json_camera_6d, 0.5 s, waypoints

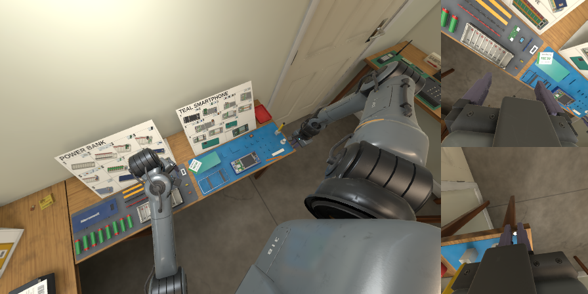R 447 -13 979, 0 40 92, 45 82 -36, 14. L -219 130 664, 0 41 91, 62 -72 32, 94. Base. Head -52 66. Camera 901, 0 -41 -91
{"right": {"position": [0.447, -0.013, 0.979], "rotation": [0.894, -0.410, 0.179, 0.447, 0.819, -0.360], "gripper": 0.014}, "left": {"position": [-0.219, 0.130, 0.664], "rotation": [-0.787, -0.564, 0.251, 0.617, -0.719, 0.320], "gripper": 0.094}, "base": [0.000, 0.000, 0.000], "head": [-0.906, 1.152]}

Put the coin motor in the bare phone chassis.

{"right": {"position": [0.447, -0.013, 0.979], "rotation": [0.894, -0.408, 0.183, 0.447, 0.816, -0.367], "gripper": 0.007}, "left": {"position": [-0.219, 0.130, 0.664], "rotation": [-0.787, -0.563, 0.251, 0.617, -0.719, 0.320], "gripper": 0.094}, "base": [0.000, 0.000, 0.000], "head": [-0.905, 1.152]}
